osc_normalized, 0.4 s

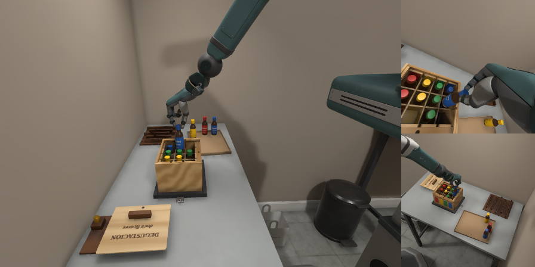R 325 583 994, 0 0 -100, 43 90 0, 5, tips 15 33 125, 15 63 126, 6 44 69. Base. Camera -320 537 1254, 91 -5 -42, -6 -100 -1

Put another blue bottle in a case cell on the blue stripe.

[-0.023, -0.010, -0.312, 0.000, 0.000, 0.000, 1.00, 0.000, 0.000, 0.000, 0.000, 0.000, 0.000, 0.000, 0.000, 0.000, 0.000, 0.000, 0.000]
